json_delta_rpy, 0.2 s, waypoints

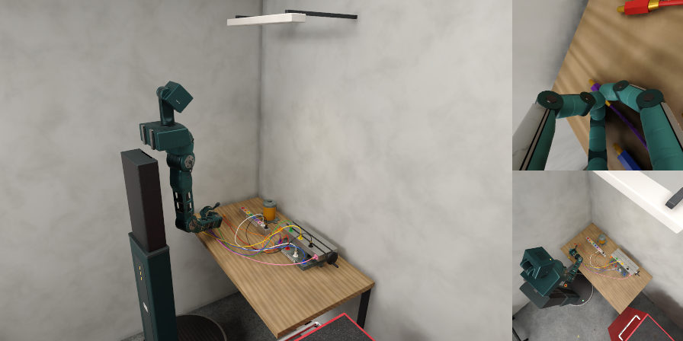R 350 297 868, 14 75 -64, -11 -63 -77, 0, tips 0 1 144, 10 6 150, -9 5 150. Base. Camera -559 -1319 1940, 59 71 -37, 77 -64 2

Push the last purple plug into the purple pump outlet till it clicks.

{"arm": {"position": {"x": 0.9, "y": 0.2, "z": 18.8}, "rotation": {"roll": -0.5, "pitch": -0.1, "yaw": 0.5}, "grip": 0.29, "thumb": {"thumb_x": 0.0, "thumb_y": 19.5, "thumb_z": -17.5}, "index": {"index_x": -39.3, "index_y": -22.0, "index_z": -42.1}, "middle": {"middle_x": 39.0, "middle_y": -23.0, "middle_z": -43.0}}}
